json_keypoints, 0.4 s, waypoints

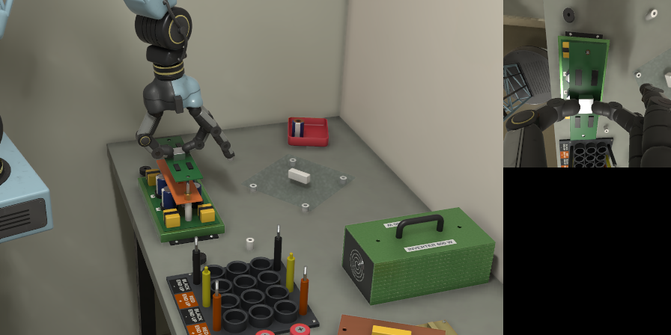R 501 57 132, 9 -2 -100, 97 -23 9, 17, tips 0 -23 158, 30 100 175, 0 17 159, -30 97 176. Base. Camera -179 -1329 922, 46 75 -47, 86 -52 2
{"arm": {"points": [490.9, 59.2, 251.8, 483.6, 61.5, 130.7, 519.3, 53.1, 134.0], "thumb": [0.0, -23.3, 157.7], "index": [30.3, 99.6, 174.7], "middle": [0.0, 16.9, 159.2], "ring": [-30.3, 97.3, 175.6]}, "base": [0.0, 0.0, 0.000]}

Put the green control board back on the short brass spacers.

{"arm": {"points": [490.7, 59.6, 247.4, 490.7, 60.3, 126.9, 512.0, 55.2, 128.9], "thumb": [0.0, -7.5, 149.0], "index": [30.3, 99.3, 174.9], "middle": [0.0, -6.9, 145.4], "ring": [-30.3, 96.8, 175.9]}, "base": [-0.1, 0.0, 0.000]}
